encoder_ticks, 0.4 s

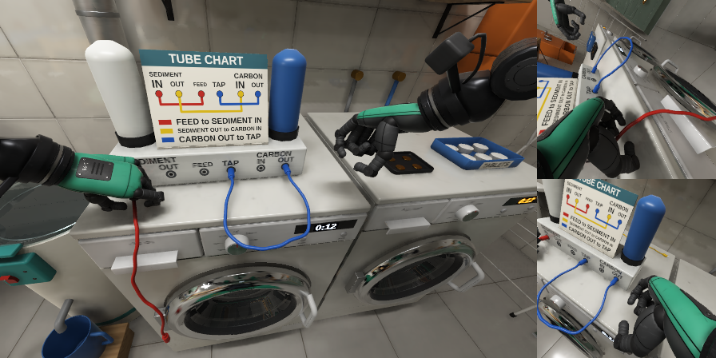R joints 121 86 -83 124 98 -65 37, 489 -233 116, -5 33 -94, 98 17 0, 17, tips 17 25 107, 17 69 107, 7 43 75, -10 40 66, -22 39 60. L joints 111 67 -91 113 107 -51 -56, 544 159 11, 37 0 -93, -1 100 0, 17, tips 17 -25 106, 17 -69 108, 6 -43 74, -10 -40 66, -21 -39 60. Torso joints 127. Base. Camera 219 -19 319, 76 -19 -62, -20 -98 6
3422,3022,1102,3457,3168,1305,2471,17,17,25,107,17,69,107,7,43,75,-10,40,66,-22,39,60,3309,2808,1007,3329,3266,1464,1411,17,17,-25,106,17,-69,108,6,-43,74,-10,-40,66,-21,-39,60,127,0,0,2048

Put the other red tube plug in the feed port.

3422,3022,1102,3457,3168,1305,2471,17,17,25,107,17,69,107,7,43,75,-10,40,66,-21,39,59,3309,2809,1007,3330,3266,1464,1412,8,18,-29,106,19,-60,108,6,-43,74,-10,-40,65,-21,-39,60,127,0,0,2048
